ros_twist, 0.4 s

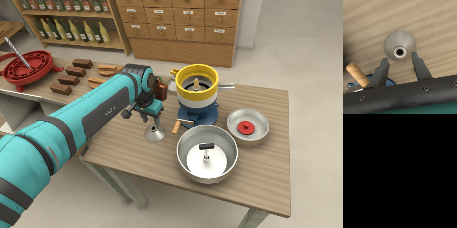R 725 -103 78, 0 0 -100, 30 96 0, 46. Camera 274 -343 721, 60 20 -78, 18 -98 -12

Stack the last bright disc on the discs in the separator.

twist: {linear: {x: -0.001, y: 0.000, z: -0.036}, angular: {x: -0.01, y: 0.01, z: 0.00}}
gripper: {position: 0.046}
